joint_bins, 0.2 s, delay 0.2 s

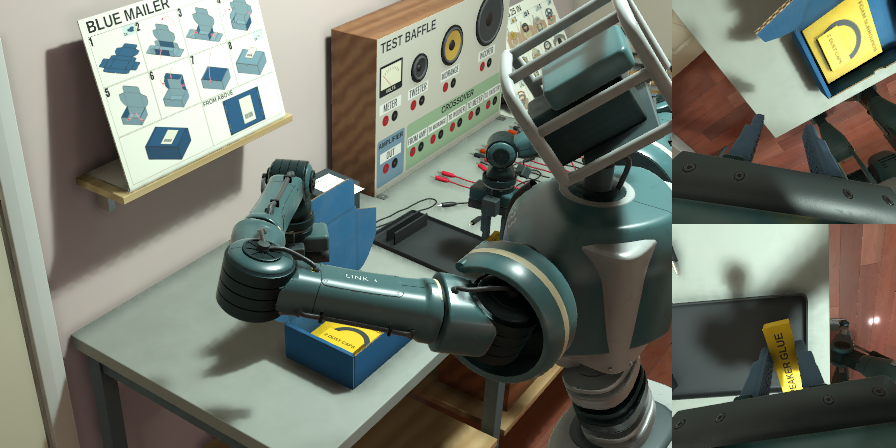R joints 88 79 -106 104 86 -72 111, 388 -420 861, -1 1 -100, -100 -8 1, 29. L joints 109 44 -104 107 103 -87 16, 435 177 1022, 0 1 -100, -72 -70 -1, 50. Torso joints 397. Base. Camera -376 1104 1858, 53 -68 -50, -79 -61 -1

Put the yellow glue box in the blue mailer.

128 128 128 128 128 128 128 61 128 128 128 128 128 128 128 115 128 128 128 128
